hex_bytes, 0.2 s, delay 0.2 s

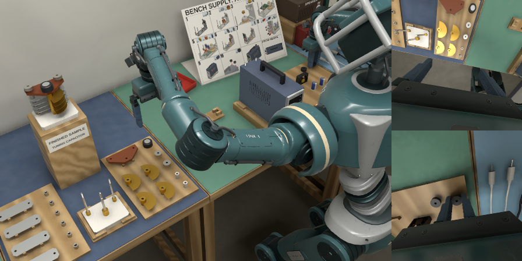R 436 982 1479, 0 100 0, 82 0 57, 22. L -130 728 884, 0 100 0, 82 0 57, 110. Base. Camera 1001, -3 67 74, 100 4 0

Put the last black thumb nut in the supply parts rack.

80B800816800800800E22800800800800800800000800800800
